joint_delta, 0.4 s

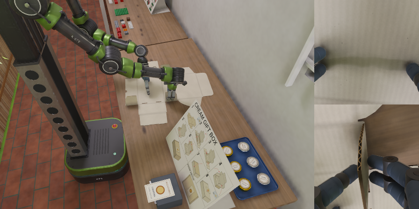R joints -2 29 42 41 -80 85, 578 -133 44, -14 0 -99, -2 -100 0, 9, tips 0 -16 145, 12 10 147, -12 10 146. L joints -22 4 74 39 -65 97, 457 5 19, 6 1 -100, -1 -100 -1, 100, tips 0 59 145, 12 -57 147, -12 -59 147. Torso joints 757. Base. Camera 427 -1092 1052, 5 67 -74, 99 -12 -4

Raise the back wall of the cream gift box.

R500417641502510491491t500507500i500495500m500495500 L503501481512516478499t500503500i500500500m500507502 T499 B500500500
